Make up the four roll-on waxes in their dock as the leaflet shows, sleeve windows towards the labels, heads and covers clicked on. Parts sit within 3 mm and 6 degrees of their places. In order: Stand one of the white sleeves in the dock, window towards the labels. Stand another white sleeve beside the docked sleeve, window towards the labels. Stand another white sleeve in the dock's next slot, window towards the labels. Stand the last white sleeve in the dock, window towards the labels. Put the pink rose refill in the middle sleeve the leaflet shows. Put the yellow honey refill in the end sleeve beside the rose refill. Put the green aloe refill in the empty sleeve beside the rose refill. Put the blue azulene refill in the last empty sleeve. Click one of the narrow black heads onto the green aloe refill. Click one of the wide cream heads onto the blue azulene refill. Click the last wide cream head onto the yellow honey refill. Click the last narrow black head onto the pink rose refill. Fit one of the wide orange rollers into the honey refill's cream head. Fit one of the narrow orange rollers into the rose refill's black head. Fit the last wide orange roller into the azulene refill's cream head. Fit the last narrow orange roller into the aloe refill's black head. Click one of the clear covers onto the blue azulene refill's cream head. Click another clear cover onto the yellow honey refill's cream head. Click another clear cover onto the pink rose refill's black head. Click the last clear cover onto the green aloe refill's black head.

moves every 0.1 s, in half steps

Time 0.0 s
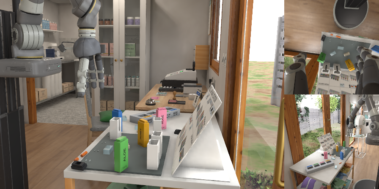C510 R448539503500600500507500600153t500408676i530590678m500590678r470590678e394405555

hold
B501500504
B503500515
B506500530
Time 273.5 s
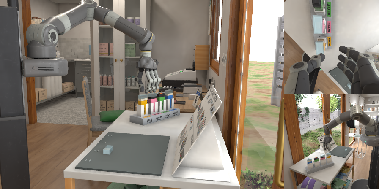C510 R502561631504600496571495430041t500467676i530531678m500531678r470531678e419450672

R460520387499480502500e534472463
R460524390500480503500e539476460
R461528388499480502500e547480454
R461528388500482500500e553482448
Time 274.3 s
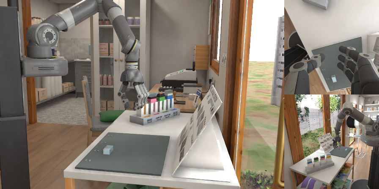C510 R485573582503600498589496455041t500467676i530531678m500531678r470531678e441441647

R460530390500480500500e561504413
R460532390500482500500e558508407
R460532390500482500500e556514403
R460534390500480500500
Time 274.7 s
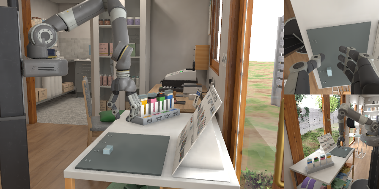C510 R476580557503600499595497468041t500467676i530531678m500531678r470531678e455443627

R462536391500480500500
R462536391500482500500
R463538392500488500500
R464540401497492500500e527542407
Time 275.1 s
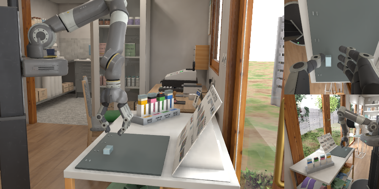C510 R468589533503600500598497481041t500467676i530531678m500531678r470531678e464449602

R473536427498496499500e520538433
R484528457498498499500
R493516481
R497504495
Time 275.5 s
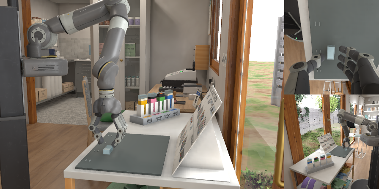C510 R463595522503600500599497483041t500467676i530531678m500531678r470531678e467455591

hold
hold
R500514500
R500530503
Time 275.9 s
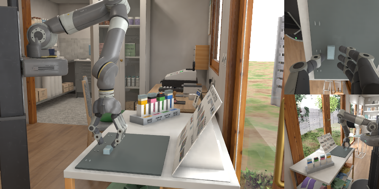C510 R463596522503600499599497483041t500467676i530531678m500531678r470531678e467456590

R500536503
R499532502
R499518502
hold
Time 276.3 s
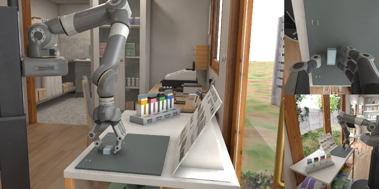C510 R463603522503600499599497483041t500467676i530531678m500531678r470531678e469461589

hold
Rt500504500i500496500m500496500r500496500
Ri500495500m500495500r500495500
Rt500504500i500495500m500495500
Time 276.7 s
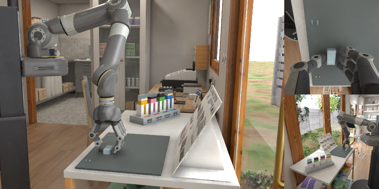C510 R463603522503600499599497483036t500469676i530528678m500528678r470528678e469461589

Rt500504500i500495500m500495500r500495500
Rt500504500i500495500m500495500r500495500
Rt500504500i500495500m500495500r500495500
Rt500504500i500495500m500495500r500495500
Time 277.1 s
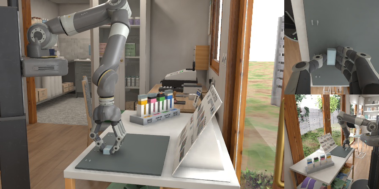C510 R463603522503600499599497483026t500473676i530523678m500523678r470523678e469461589

Rt500504500i500495500m500495500r500495500
Rt500499500i500495500m500501500r500495500
Rt500508498i500496499m500496499r500497499
Rt500516494i500493497m500492497r500493497
Rt500524490i500490495m500488495r500490495
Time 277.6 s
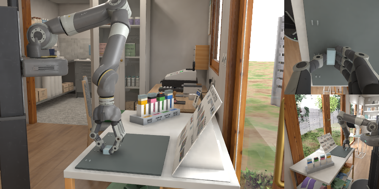C510 R463603522503600499599497483023t500475676i530519678m500521678r470520678e469461589

hold
R500496500t500522491i500488496m500487496r500489496
R500480500
R500462500
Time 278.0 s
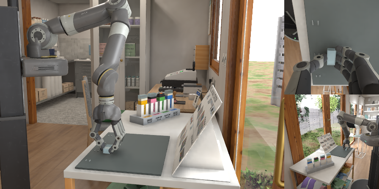C510 R463601522503600499599497483021t500476675i530519678m500520678r470520677e468459589

R500454500
R500458500
R500476500
hold
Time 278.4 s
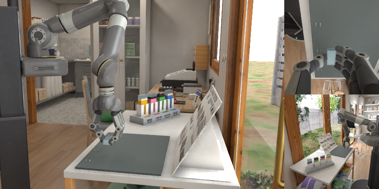C510 R463593523504600499598496483021t500476675i530519678m500520678r470520677e466452591

hold
hold
hold
R507486516
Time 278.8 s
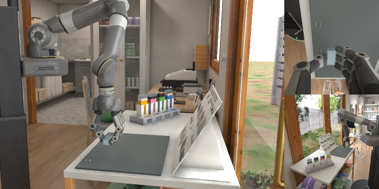C510 R463593523503600499598497483021t500476675i530519678m500520678r470520677e466453591

R516474540500502500500e491480548
R528466572500504500500e485474579
R539464596499506502500
R544466606497510500500
